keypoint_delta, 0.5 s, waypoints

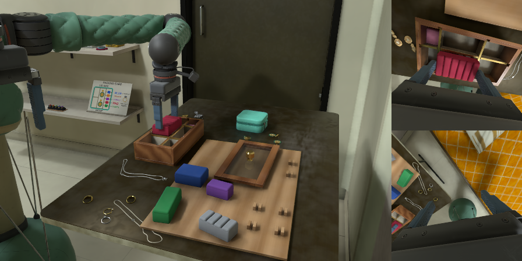R -298 195 474, 0 100 0, -72 0 -70, 110. L -90 362 969, 0 100 0, -37 0 -93, 95. Camera 441, 0 38 92, 100 1 0

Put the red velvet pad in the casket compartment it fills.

R500500500500500500500500500 L501512500502500508496500492
